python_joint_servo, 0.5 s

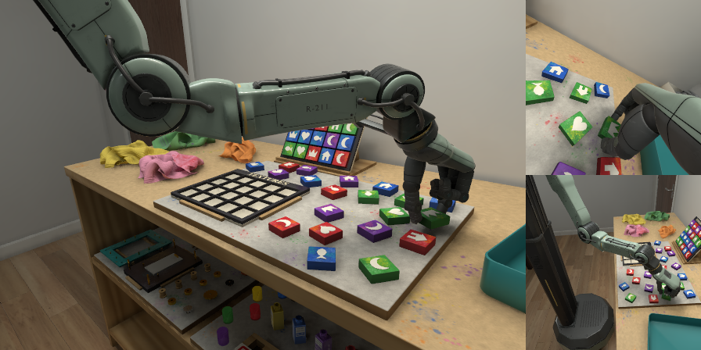R joints 38 20 73 9 -57 -16, 608 -360 59, 0 -1 -100, 90 -43 0, 25, tips 20 25 148, 20 86 150, 8 53 83, -13 48 74. Torso joints 798. Base. Camera -26 -542 348, 68 65 -33, 68 -73 -5
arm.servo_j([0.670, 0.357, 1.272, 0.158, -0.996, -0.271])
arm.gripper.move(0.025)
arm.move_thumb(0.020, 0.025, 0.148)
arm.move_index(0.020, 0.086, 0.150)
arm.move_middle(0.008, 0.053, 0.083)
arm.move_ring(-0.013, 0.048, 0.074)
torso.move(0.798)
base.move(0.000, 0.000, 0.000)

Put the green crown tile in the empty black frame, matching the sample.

arm.servo_j([0.608, 0.223, 1.516, 0.342, -1.165, -0.587])
arm.gripper.move(0.010)
arm.move_thumb(0.020, 0.030, 0.148)
arm.move_index(0.020, 0.081, 0.149)
arm.move_middle(0.008, 0.053, 0.080)
arm.move_ring(-0.013, 0.050, 0.071)
